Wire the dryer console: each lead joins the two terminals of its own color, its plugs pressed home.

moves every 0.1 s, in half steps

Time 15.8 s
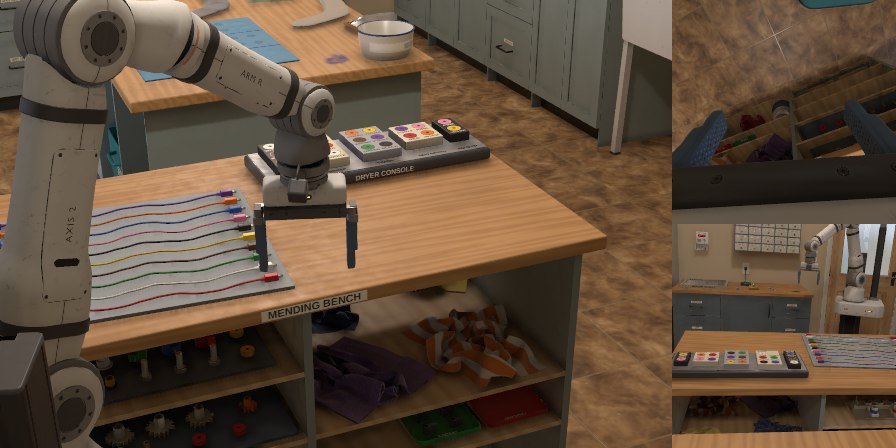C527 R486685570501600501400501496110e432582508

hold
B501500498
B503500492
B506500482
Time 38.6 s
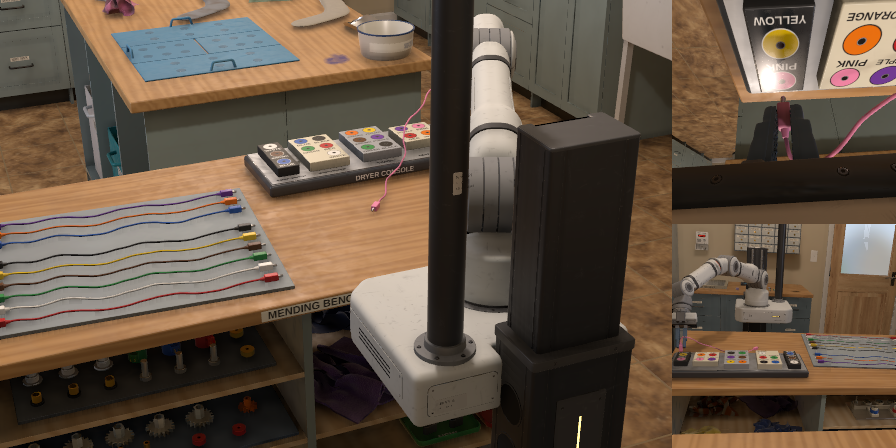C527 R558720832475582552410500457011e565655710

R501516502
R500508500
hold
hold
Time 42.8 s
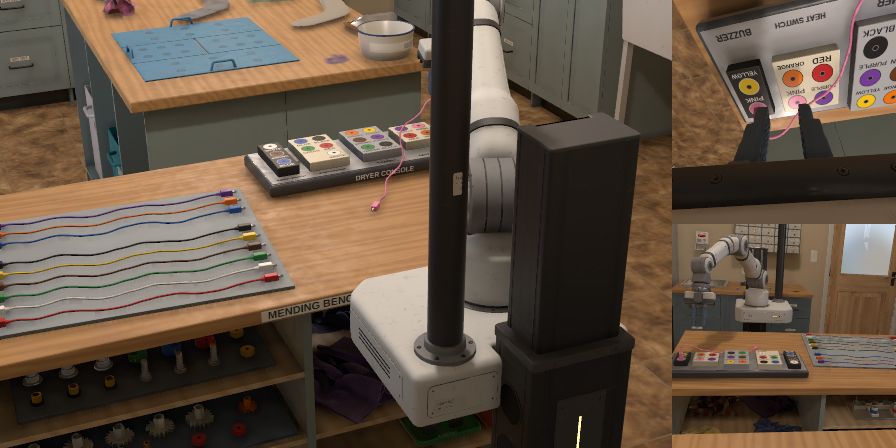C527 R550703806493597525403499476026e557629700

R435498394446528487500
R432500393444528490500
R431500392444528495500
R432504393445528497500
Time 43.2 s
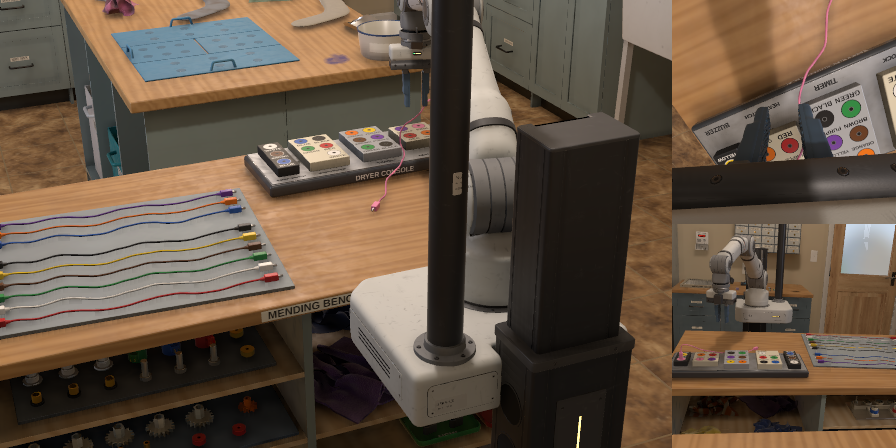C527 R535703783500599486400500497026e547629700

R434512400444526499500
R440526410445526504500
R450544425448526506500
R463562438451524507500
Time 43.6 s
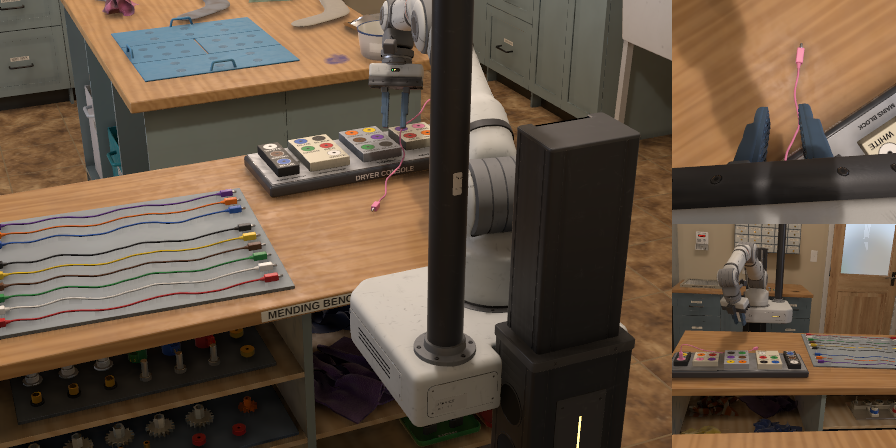C527 R523710765492587451401500517026e543637703

R469578449452522509500
R475582459458522510500
R480574465463520512500
R487556473471516510500
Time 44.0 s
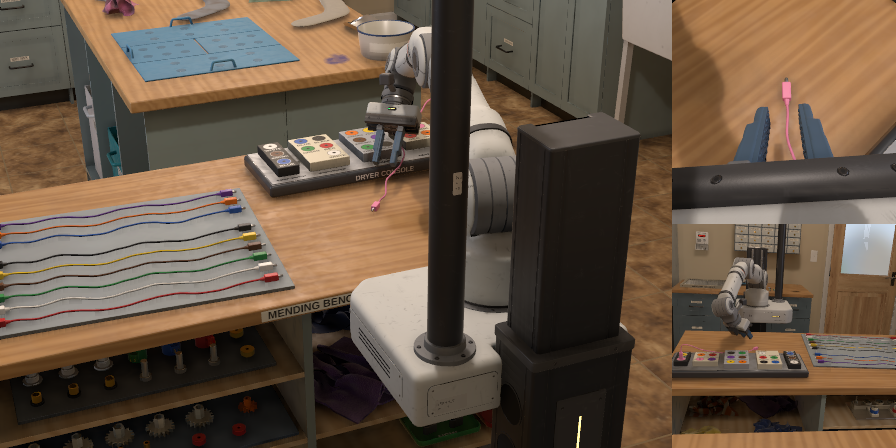C527 R518727756477567430405500531026e544655710

R490538483481510506500
R494522490490506503500
R497508495497502502500
hold
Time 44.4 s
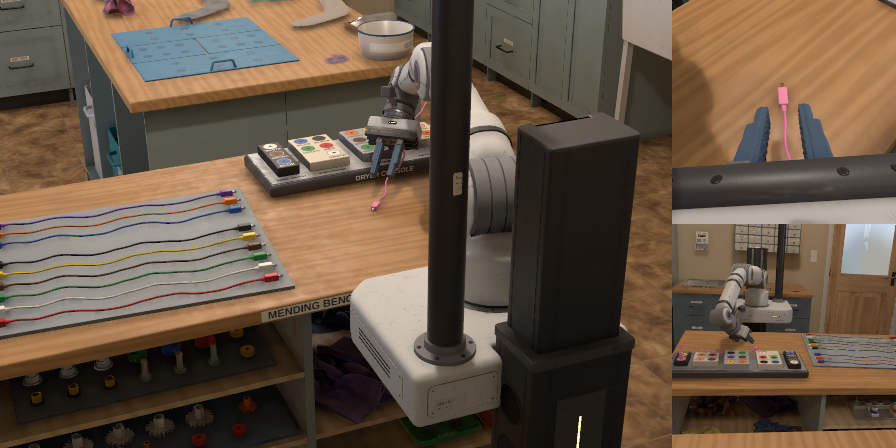C527 R517731754473561426406500535026e544662711

hold
R498506492
R495516480498500501500
R490528466497500502500
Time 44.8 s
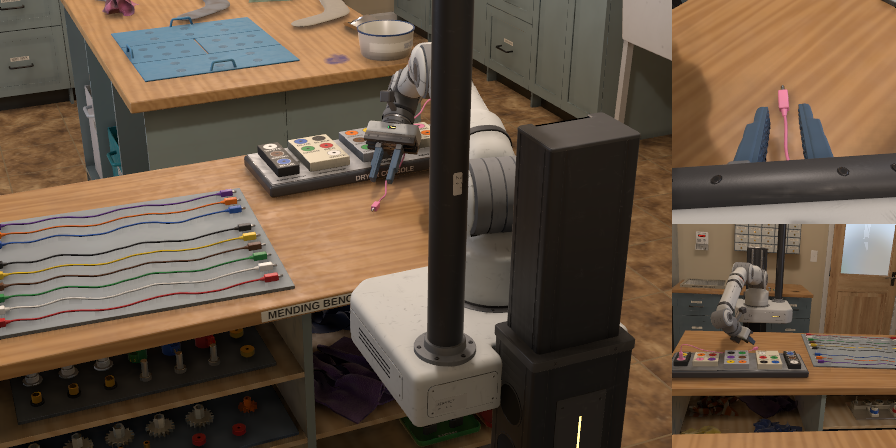C527 R516734751472560425406500535026e544661711

R485538458495498503500
R486538460494498501500
R489534469
R495524482
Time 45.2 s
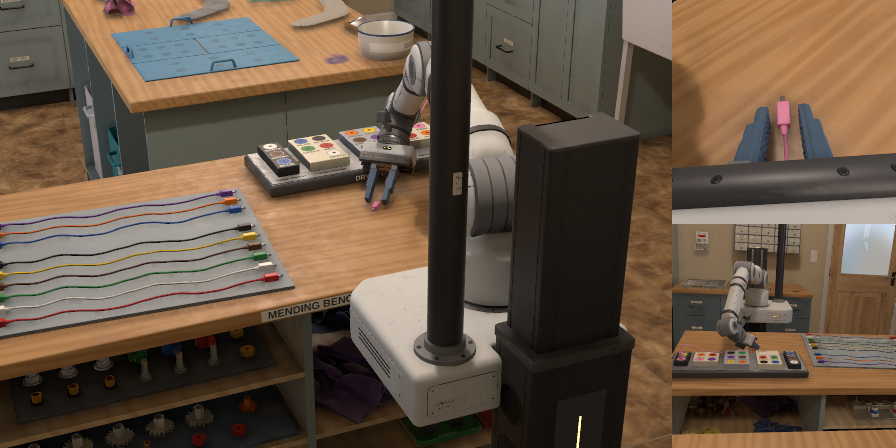C527 R514742744472558423406500534026e542659711

R498512492
R500506496
hold
hold
R500500500500500500474
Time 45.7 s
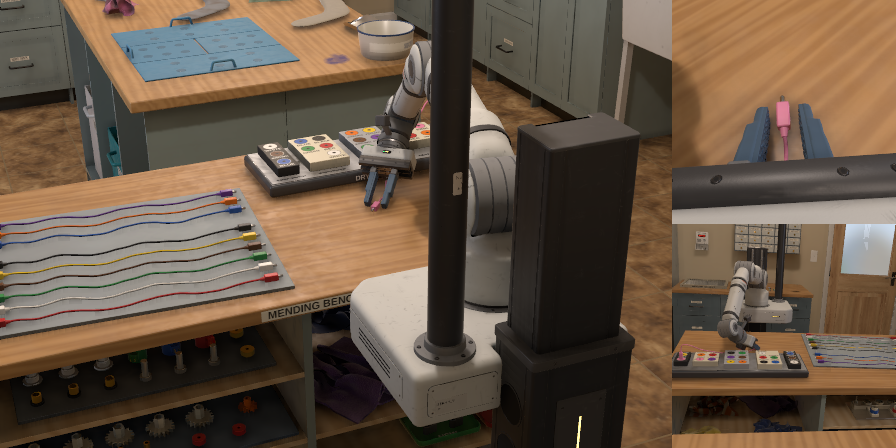C527 R514743743472558423406500534026e542659711

hold
hold
hold
hold
hold
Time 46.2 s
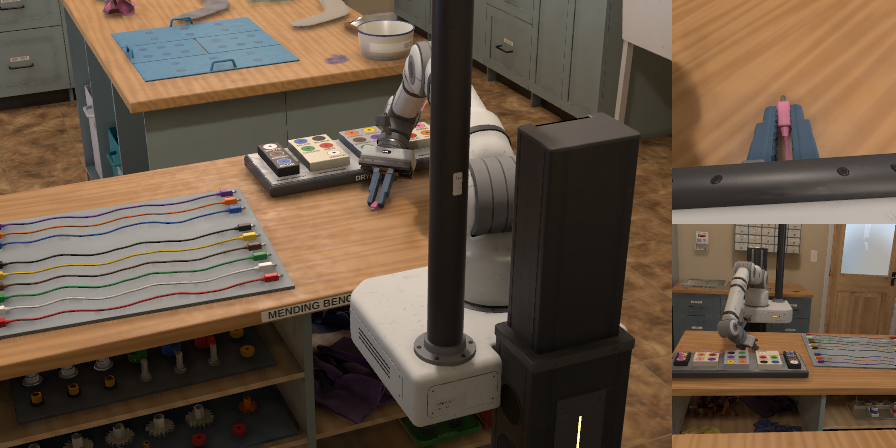C527 R513743743472558423406500534011e542659711

R502496499
R500488500
R500470504508496498500
R501450511516490496500
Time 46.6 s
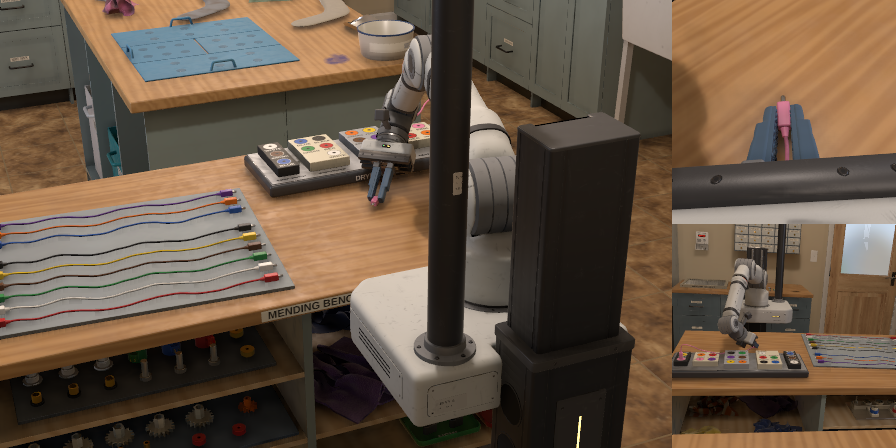C527 R514738744474561425405500532011e542656710

R505428520527482491500
R508408530542474490500
R509396536554468490500
R511390540561466490500
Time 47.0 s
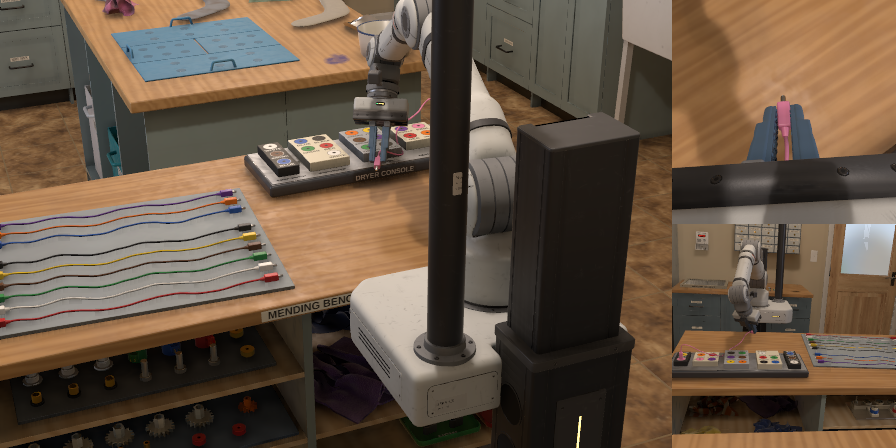C527 R515718751493584447401499512011e538634701

R513398548563464494500
R520410555562464499500
R525432569559466503500
R533456582557468507500
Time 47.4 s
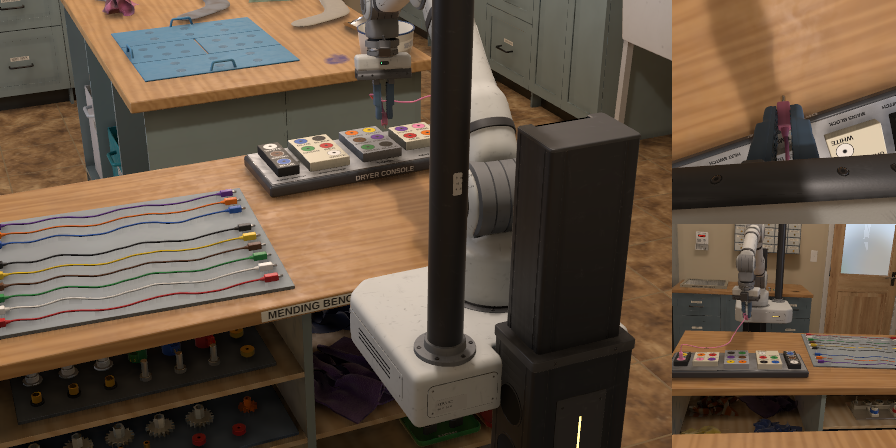C527 R520700764501599490401500485011e539612686

R538476596552470510500
R543490604548472512500
R545498608547472514500
R545502608547474517500
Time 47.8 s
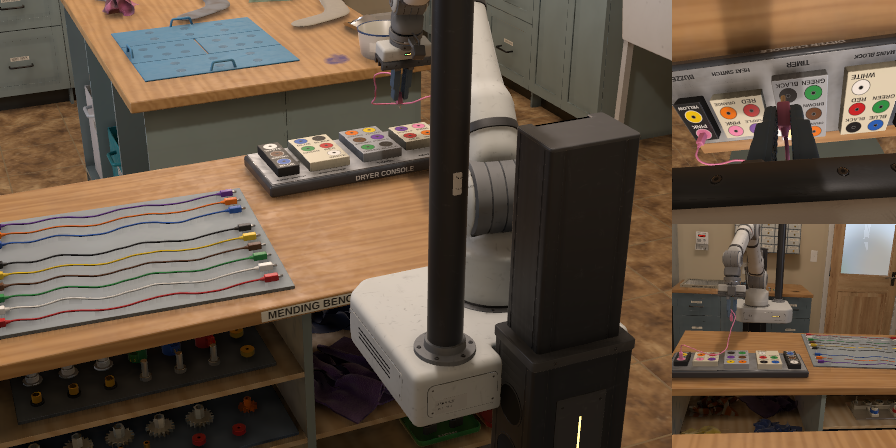C527 R529698787490596525407500464011e546610685

R545508603542476517500
R544516597536478519500
R538524587529482515500
R533528573523486512500
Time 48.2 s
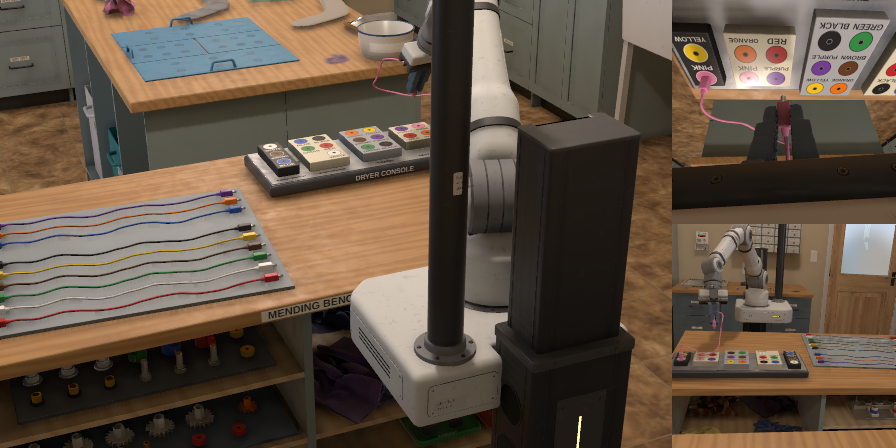C527 R538701807475586545414501450011e554617692

R522526554515492510500
R515520535509496508500
R507512517505498504500
R503504505
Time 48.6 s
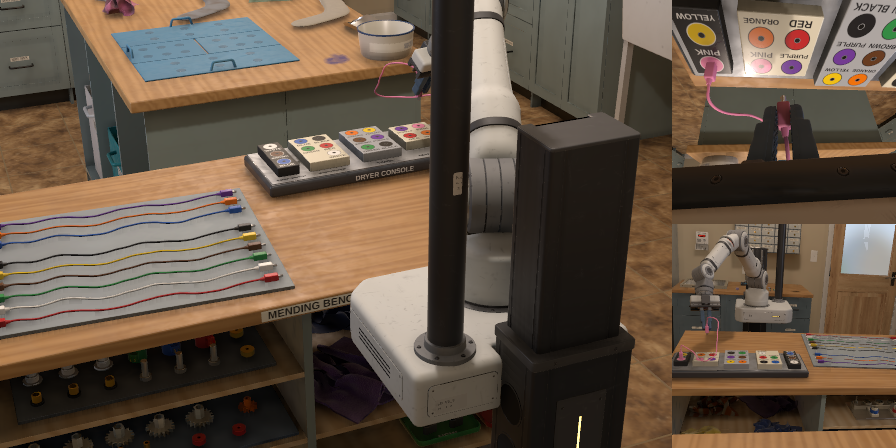C527 R541704813470582549415500447011e558624697

hold
hold
R499508507
R501518518
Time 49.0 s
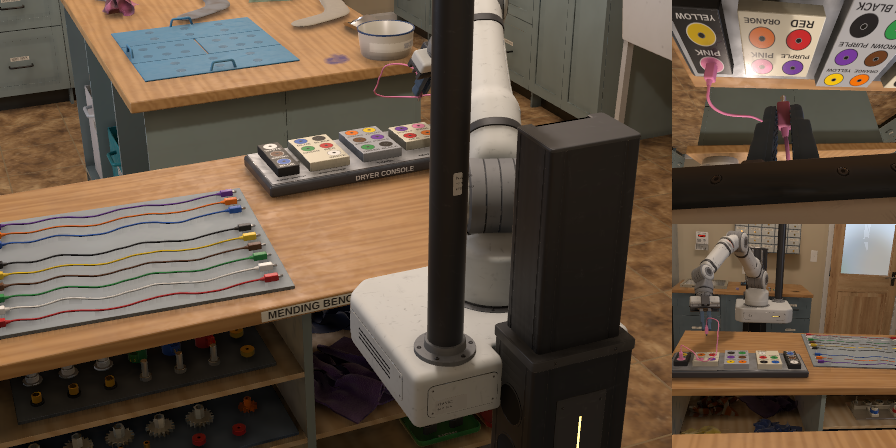C527 R541706814470582549415500447011e558625698

R503532533
R503542542
R502546545
R502546540
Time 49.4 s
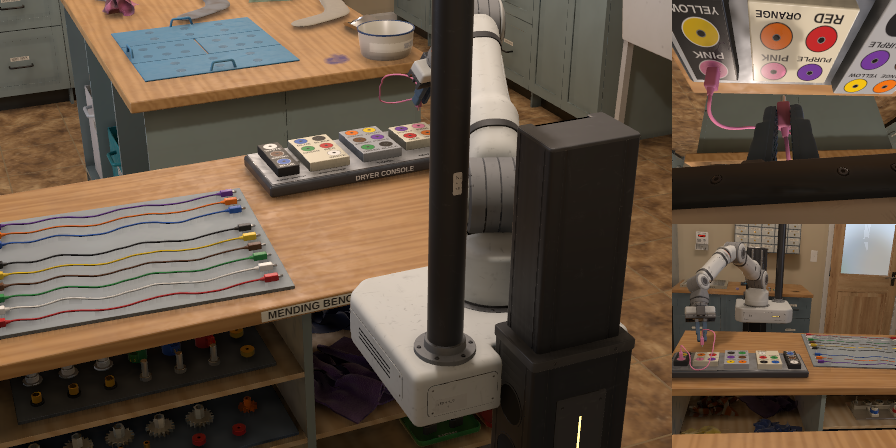C527 R542715823470582549415500447011e558638705

R502542529501500502500
R501538513
R500526504
R500518500
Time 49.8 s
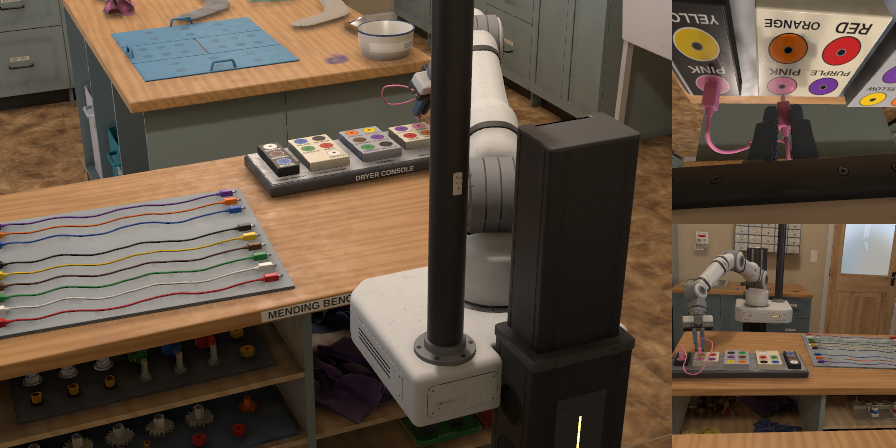C527 R542722826469581549415500447011e559647709

R500512500
R500510500
R499510498
R501512497
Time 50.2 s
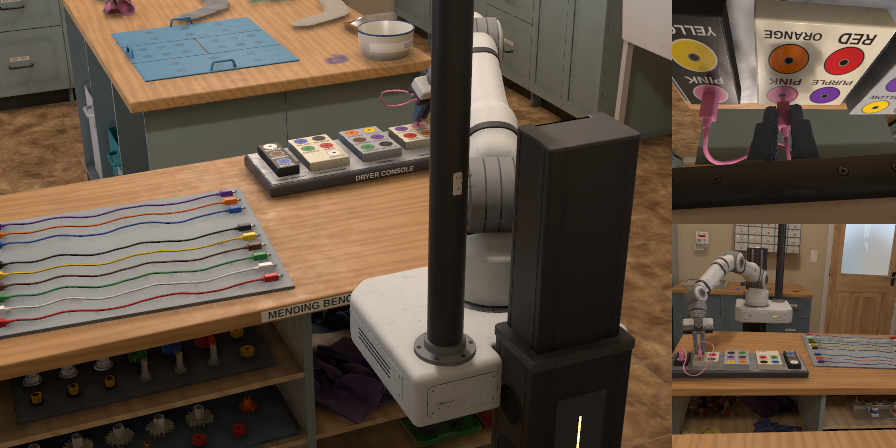C527 R542725826469581549415500447011e558648709

R502514499
R502520499
R500524500
R498528501
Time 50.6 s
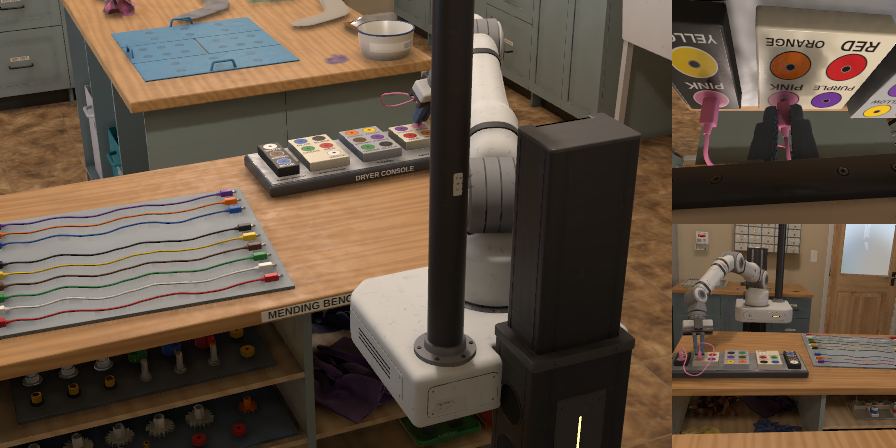C527 R542726826469581550415500447011e559649709

R498532501
R498530501
hold
hold
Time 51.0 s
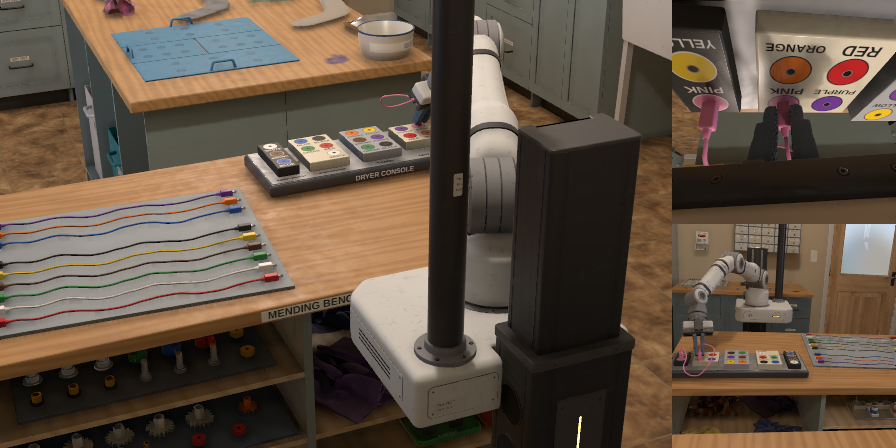C527 R542727826469580550415500447011e559650709

R498522501
R498514501
R498506501
R498498501
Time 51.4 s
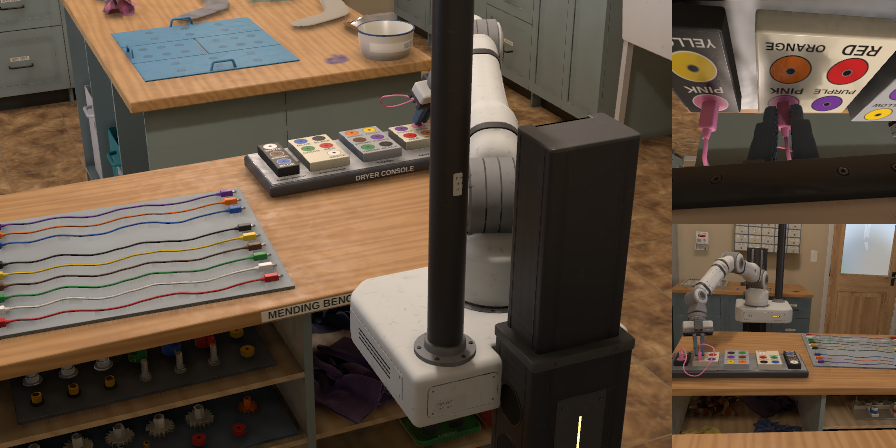C527 R542727826469581549415500447011e559649709

hold
R500496500
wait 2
R500496500500500500515
hold
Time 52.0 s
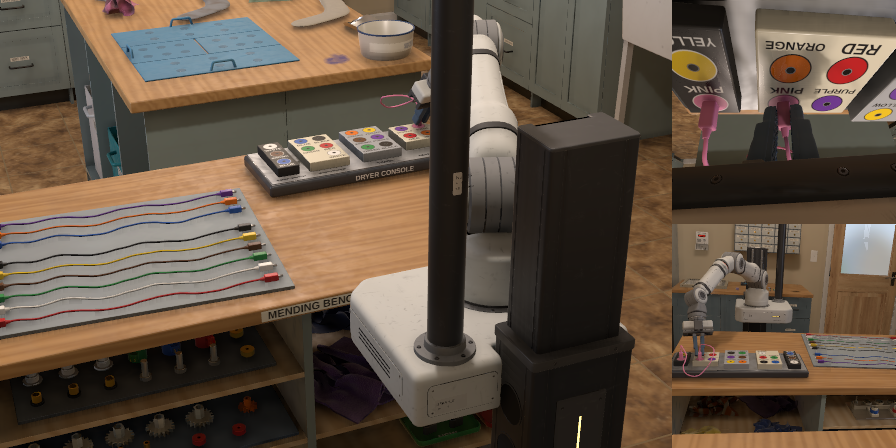C527 R542727826469582549415500447013e559650709

hold
R499500498
hold
hold
